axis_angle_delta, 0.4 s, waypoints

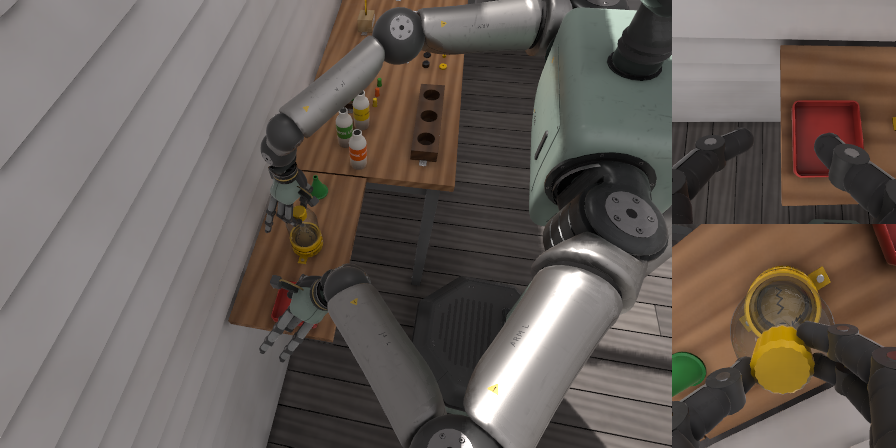R 627 42 163, -1 1 -100, 41 91 0, 30, tips 0 -25 144, 23 17 146, 0 22 146, -23 85 142. L 552 311 209, 62 -1 -79, -2 -100 0, 40, tips 0 30 145, 23 -103 129, 0 -28 147, -23 -103 129. Base. Camera 301 589 1044, 20 -50 -84, -96 -26 -8

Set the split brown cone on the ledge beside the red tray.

right position: -0.2 0.5 0.1; rotation: 0.00 0.00 1.00 48.6; gripper: 1.5; thumb: 0.0 2.4 -1.0; index: 0.0 -2.1 -0.9; middle: 0.0 -2.0 -0.7; ring: 0.0 -0.2 0.1
left position: 0.0 0.1 0.0; rotation: -0.45 -0.72 -0.53 0.2; gripper: 4.1; thumb: 0.0 0.1 0.0; index: 0.0 0.0 0.0; middle: 0.0 -0.1 0.0; ring: 0.0 0.0 0.0
base: -0.1 0.0 0.0
